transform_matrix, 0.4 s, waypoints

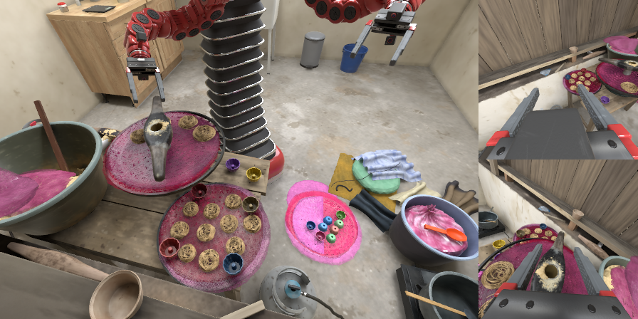R 329 -541 1001, 89 -19 -42, -11 -97 22, 65. L 664 -31 1115, 35 -85 -40, -93 -37 -4, 80. Camera 965 -597 1353, -58 33 -74, 52 85 -3
right matrix: 0.448 -0.106 0.888 0.329 0.155 -0.969 -0.194 -0.541 0.881 0.225 -0.417 1.001; gripper: 0.065
left matrix: 0.116 -0.929 0.352 0.664 -0.381 -0.368 -0.848 -0.031 0.917 -0.036 -0.396 1.115; gripper: 0.080

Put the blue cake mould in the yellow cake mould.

right matrix: 0.647 -0.122 0.753 0.495 0.007 -0.986 -0.166 -0.574 0.763 0.113 -0.637 1.042
left matrix: 0.115 -0.929 0.352 0.664 -0.380 -0.368 -0.848 -0.031 0.918 -0.036 -0.396 1.115
